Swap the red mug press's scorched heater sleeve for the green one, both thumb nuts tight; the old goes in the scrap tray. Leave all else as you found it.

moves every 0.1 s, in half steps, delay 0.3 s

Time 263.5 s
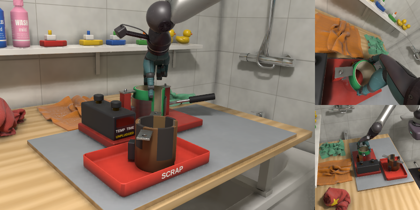C515 R497548468500600500491500600091t516494624i523600625m506599625r490543556l478542551e579452431

hold
hold
hold
Ri500502499
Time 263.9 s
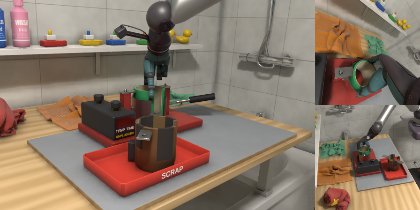C515 R497548469500600500491500600096t515490623i523604625m506604625r490543556l478542551e579452431

Ri500503499
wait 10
Ri500500499
hold
hold
Ri500501500
hold
hold
R502484498
R502470500t500508501i500493501m501494500r500497511l501497509
R502444500t500516501i500486501m501488500
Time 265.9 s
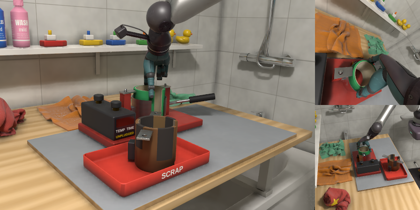C515 R497548469501600500491500600096t515490623i523605625m506604625r490543556l478542551e579452431

R502430500500498502500i500487500m501488500
R490438494500484502500t500502500i500501500m500501500
R474460487500464500500t500510500i500496500m500495500r500500499l500501499e518490510
R447482475500432500500t500508500i500494500m500495500r500500499l500501500e513500524
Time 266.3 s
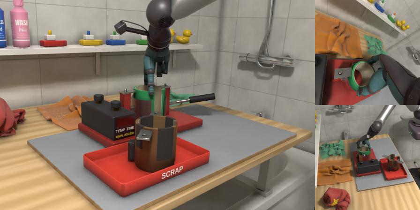C515 R497544468501600500491500600088t515496624i523599626m506599625r490540564l479539557e580451430

R425492466500406500500t500513500i500490500m500489500r500499500e511510538
R411496460500388502500t500510500i500490500m500488500r500500501l500500501e507522554
R405498456500380502500t500503500i500489500m500488500e502540572
R403498458500380502500t500502500i500490500m500494500e494564588
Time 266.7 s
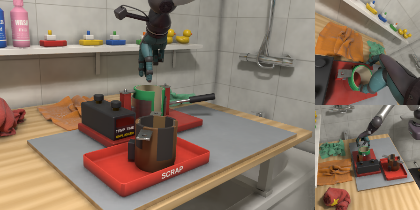C515 R493536467500600499474501596068t515509625i523590626m506591625r490540565l479539559e583448431

R405496458500380502500t500502500i500495500m500495500e484592598
R411496462500382504500t500506499i500497499m500496499r500500499l500500499e474616599
R419496466498382504500t499500500i500499500m500497500l501500500
R441508477498388504500t500506499i500496499m500496499l500500499
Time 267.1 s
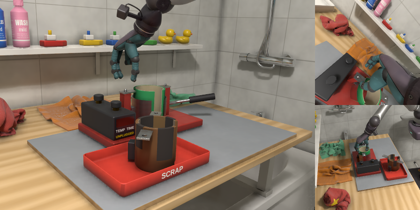C515 R477536460502600500420502561048t515516625i523578626m506579626r490540566l479539560e584453441

R466526489498396504500t500499500i501500500m500500501l500500501
R488540498498424504500i500501500m500501500r500500501
R498542500498452504500
R502530500
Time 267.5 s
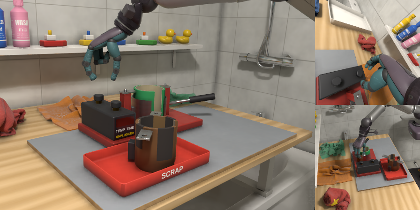C515 R462537453502600501400502491039t515520624i523574625m506574625r490540566l479539559e576479457

hold
R504504498500498500500l500500499
hold
hold
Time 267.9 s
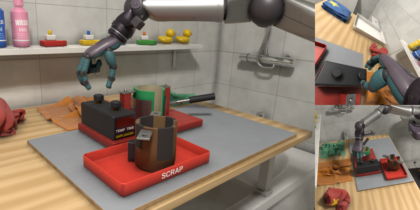C515 R461543453500600500407500464042t515519624i523575625m506576625r490540566l479539560e574487459

R502498500
hold
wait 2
R504504500
R504510500
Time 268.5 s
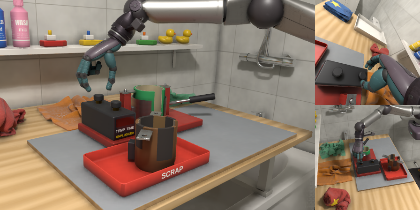C515 R461544453500600500407500464042t515519624i523575625m506576625r490540566l478539559e574487458

R504522500
R504532500t500505500i500494500m500494500
R504532500t500511500i500488500m500488500
R504524500t500505500i500494500m500494500
Rt500505499m500498499r500500499
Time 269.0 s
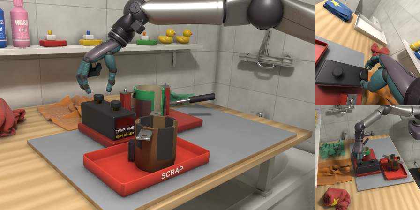C515 R461545453500600500407500464042t515519624i523575625m506576625r490540566l478539559e574488459

Rt501511498i500496499m500496499r500500497l501500498
Rt501517496i499492498m499492498
Rm499492498r500500497l501501497
R504486498t501515496i499491498m500492497r500500497
